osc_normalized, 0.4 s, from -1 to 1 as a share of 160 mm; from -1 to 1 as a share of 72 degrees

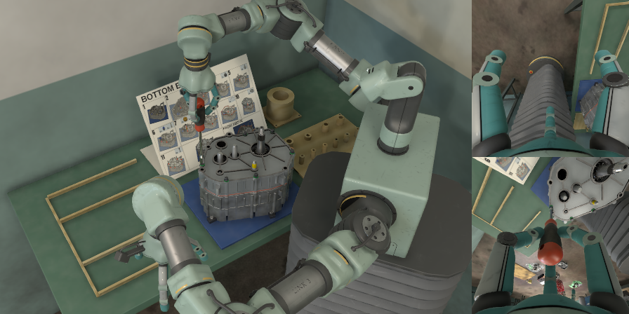R 524 -69 381, 1 0 -100, -92 39 0, 27, tips 0 -20 146, 19 11 146, -20 11 146. L 409 369 312, 0 0 -100, 98 -19 0, 142, tips 0 82 146, 71 -41 147, -71 -41 147. Base. Camera 53 927 1295, 24 -67 -70, -94 -35 0

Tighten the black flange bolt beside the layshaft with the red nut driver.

[0.003, 0.001, -0.014, -0.003, 0.005, -0.014, 0.84, 0.000, 0.000, 0.000, 0.000, 0.000, 0.000, 0.000, 0.000, 0.000, 0.000, 0.000, 0.000, 0.000, 0.000, 0.000, -1.00, 0.000, 0.000, 0.000, 0.000, 0.000, 0.000, 0.000, 0.000, 0.000, 0.000, 0.000, 0.000]
